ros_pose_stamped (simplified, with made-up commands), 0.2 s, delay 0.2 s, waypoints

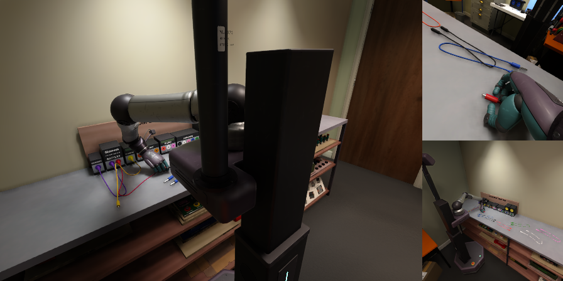R 541 55 -4, 10 -33 -94, -96 -28 0, 10, tips 17 29 106, 18 65 107, 6 43 74, -10 40 66, -22 39 59. Base. Camera -328 346 515, 76 -52 -38, -58 -82 -3
pose: {position: {x: 0.5409, y: 0.0553, z: -0.0044}, orientation: {x: 0.788, y: -0.590, z: 0.141, w: 0.107}}
gripper: {position: 0.0099}
thumb: {thumb_x: 0.0173, thumb_y: 0.0293, thumb_z: 0.1055}
index: {index_x: 0.0177, index_y: 0.0651, index_z: 0.1074}
middle: {middle_x: 0.0064, middle_y: 0.0433, middle_z: 0.0741}
ring: {ring_x: -0.0101, ring_y: 0.0401, ring_z: 0.0660}
little: {little_x: -0.0215, little_y: 0.0388, little_z: 0.0593}
base: {forward: 0.0000, left: 0.0000, turn_left: 0.000}

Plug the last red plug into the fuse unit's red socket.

pose: {position: {x: 0.5407, y: 0.0555, z: -0.0057}, orientation: {x: 0.787, y: -0.592, z: 0.140, w: 0.103}}
gripper: {position: 0.0084}
thumb: {thumb_x: 0.0179, thumb_y: 0.0314, thumb_z: 0.1065}
index: {index_x: 0.0178, index_y: 0.0625, index_z: 0.1083}
middle: {middle_x: 0.0063, middle_y: 0.0435, middle_z: 0.0738}
ring: {ring_x: -0.0099, ring_y: 0.0400, ring_z: 0.0650}
little: {little_x: -0.0208, little_y: 0.0387, little_z: 0.0583}
base: {forward: 0.0000, left: -0.0001, turn_left: 0.000}
